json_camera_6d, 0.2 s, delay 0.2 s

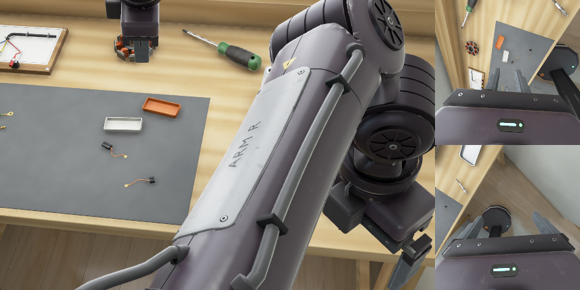R 146 98 626, 4 61 79, 60 62 -51, 110. L -111 -150 872, -9 41 91, 5 91 -41, 34. Camera 875, -4 -61 -79
{"right": {"position": [0.146, 0.098, 0.626], "rotation": [0.796, -0.500, 0.341, 0.604, 0.616, -0.505], "gripper": 0.110}, "left": {"position": [-0.111, -0.150, 0.872], "rotation": [0.994, -0.003, 0.106, 0.047, 0.911, -0.409], "gripper": 0.034}}

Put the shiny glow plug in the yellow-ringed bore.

{"right": {"position": [0.146, 0.098, 0.626], "rotation": [0.796, -0.501, 0.340, 0.604, 0.616, -0.505], "gripper": 0.110}, "left": {"position": [-0.079, -0.114, 0.869], "rotation": [0.900, 0.435, -0.006, -0.424, 0.874, -0.237], "gripper": 0.034}}
